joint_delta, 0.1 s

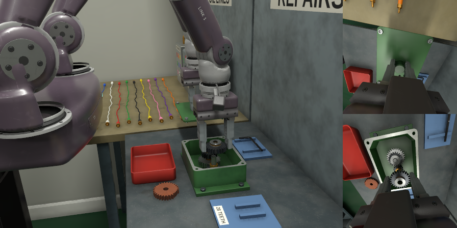R joints -26 25 43 82 -1 30 -64, 414 -17 87, 0 -1 -100, 100 2 0, 53. L joints 8 29 25 102 0 24 83, 424 239 100, 0 0 -100, 100 2 0, 27. Torso joints 783. Base. Camera 239 -709 428, 10 93 -34, 99 -12 -6

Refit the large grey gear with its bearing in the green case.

R497511508499504483500490 L500499500500500501500490 B500500500
